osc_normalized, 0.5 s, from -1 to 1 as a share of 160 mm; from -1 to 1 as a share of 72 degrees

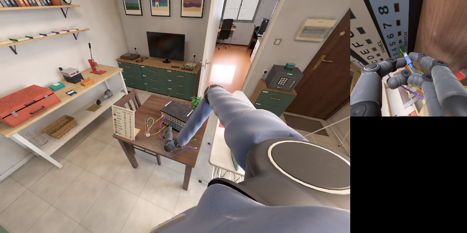R 803 -406 823, 81 -44 -38, -17 44 -88, 0, tips 0 -16 167, 15 9 176, -15 -25 119. Base. Camera 127 -52 1736, 61 -39 -69, -54 -84 0

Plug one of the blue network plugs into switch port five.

[0.008, -0.030, -0.015, 0.033, -0.089, -0.003, 1.00, 0.000, 0.000, 0.000, 0.000, 0.000, 0.000, 0.000, 0.000, 0.000, 0.000, 0.000, 0.000]
